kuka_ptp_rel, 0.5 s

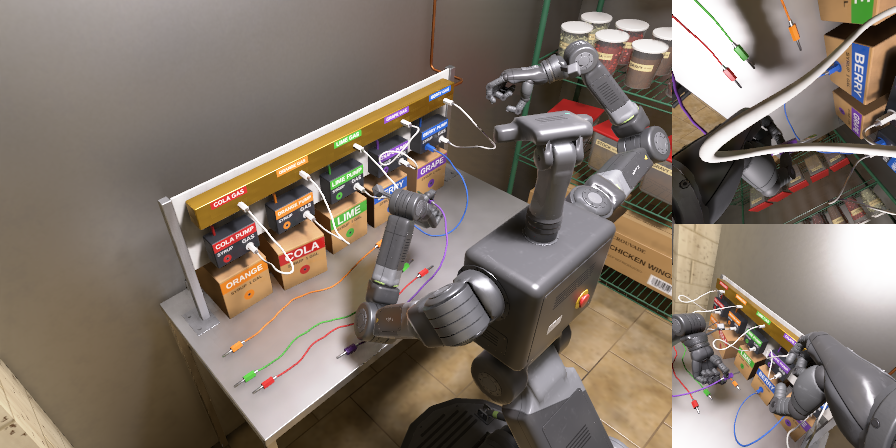R joints 109 88 -56 111 124 -74 8, 336 -311 457, 21 42 -88, 78 47 41, 18, tips 17 24 106, 17 70 107, 6 44 74, -10 40 66, -21 39 60. L joints 42 1 -40 118 49 -93 172, 389 -143 216, 22 -97 -6, -5 -7 100, 4, tips 18 -33 106, 18 -59 108, 7 -45 63, -11 -43 56, -22 -42 51. Torso joints 309. Base. Camera -347 760 1103, 61 -46 -64, -64 -77 -6

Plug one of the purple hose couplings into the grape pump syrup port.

R: PTP_REL {A1 0.14, A2 -0.14, A3 0.12, A4 -0.07, A5 -0.04, A6 -0.17, A7 0.17}
L: PTP_REL {A1 7.83, A2 -1.41, A3 1.04, A4 -19.25, A5 4.15, A6 8.77, A7 -7.92}
L: GRIP(0.0)
L: SET_thumb({thumb_x -0.7, thumb_y -1.0, thumb_z -0.1})
L: SET_index({index_x -0.3, index_y 0.1, index_z -0.1})
SET_torso({t1 -0.9})
